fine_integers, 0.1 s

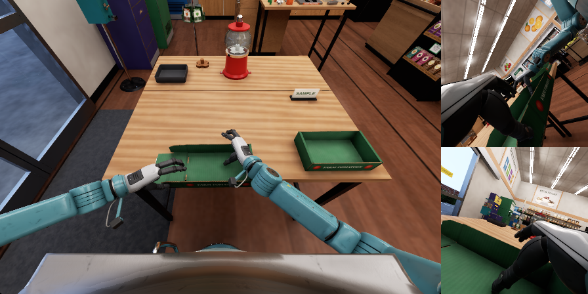R 487 -20 907, 46 49 -74, 84 3 54, 96, tips 16 -10 124, 21 106 124, 4 107 125. L 354 154 933, 34 -57 -74, -38 64 -67, 79, tips 15 0 124, 21 -94 126, 4 -94 125. Base. Head 0 54. Camera 118 0 1423, 59 0 -81, 0 -100 0
48669,-2042,90701,18422,22247,11137,9600,1606,-993,12380,2148,10579,12419,361,10660,12535,35407,15397,93270,-7309,26678,-10196,7941,1523,48,12418,2111,-9406,12564,406,-9379,12536,0,0,0,-1,9397

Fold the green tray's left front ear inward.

48694,-1939,89611,18304,22060,11239,9600,1104,-2192,11880,2140,10596,12442,368,10683,12532,38858,14824,93476,-7130,26783,-10241,7966,1530,48,12406,2108,-9455,12503,408,-9432,12536,-11,12,0,-5,9397
